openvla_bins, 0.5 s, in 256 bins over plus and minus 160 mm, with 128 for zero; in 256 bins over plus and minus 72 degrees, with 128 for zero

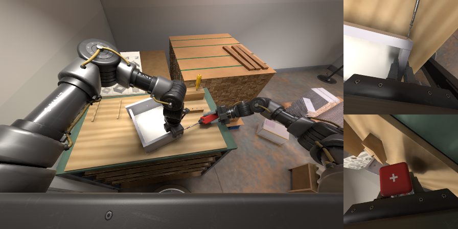R 216 25 709, -88 25 40, 33 93 15, 42. L 8 107 623, 0 61 79, 47 70 -54, 15. Base. Head 0 52. Camera 1514, 0 -61 -79

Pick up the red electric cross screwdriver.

122 131 126 128 128 128 74 128 128 128 128 128 128 0 128 128 128 128 128
